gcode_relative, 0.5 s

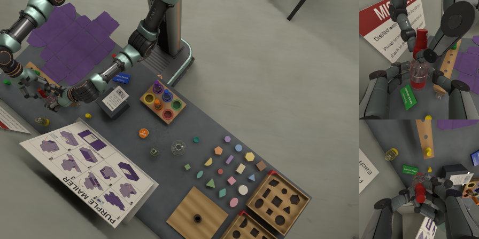R 696 18 265, 12 35 -93, -97 22 -5, 12, tips 0 -15 144, 12 14 146, -12 14 145. L 696 42 221, 53 -66 -54, -85 -44 -30, 30, tips 0 24 145, 12 -24 146, -12 -23 146. Base. Camera 564 644 1303, -13 -10 -99, -62 78 0

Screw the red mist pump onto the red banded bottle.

T1 G91 G1 X-1.2 Y-1.4 Z-0.5 A-2.7 B20.0 C-53.5 S0.0
T2 G91 G1 X0.0 Y0.0 Z0.0 A0.0 B0.0 C0.0 S15.0
